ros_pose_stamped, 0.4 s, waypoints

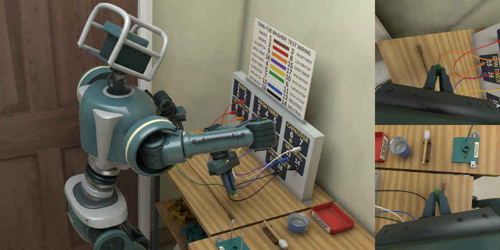R 363 -203 104, 13 -46 -88, -98 -22 -3, 11. L 404 253 104, 51 20 -84, 76 -55 33, 11. Base. Camera -505 -1315 1149, 45 74 -49, 87 -49 5
right_pose: {position: {x: 0.3630, y: -0.2034, z: 0.1039}, orientation: {x: 0.754, y: -0.609, z: 0.199, w: 0.143}}
right_gripper: {position: 0.0108}
left_pose: {position: {x: 0.4045, y: 0.2533, z: 0.1038}, orientation: {x: 0.835, y: 0.472, z: 0.281, w: 0.042}}
left_gripper: {position: 0.0107}
base: {forward: 0.0000, left: 0.0000, turn_left: 0.000}

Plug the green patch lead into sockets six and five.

right_pose: {position: {x: 0.4373, y: -0.1877, z: 0.1525}, orientation: {x: 0.866, y: -0.440, z: 0.229, w: 0.069}}
right_gripper: {position: 0.0000}
left_pose: {position: {x: 0.4689, y: 0.1604, z: 0.1511}, orientation: {x: 0.889, y: 0.335, z: 0.273, w: 0.150}}
left_gripper: {position: 0.0000}
base: {forward: 0.0002, left: 0.0000, turn_left: 0.000}
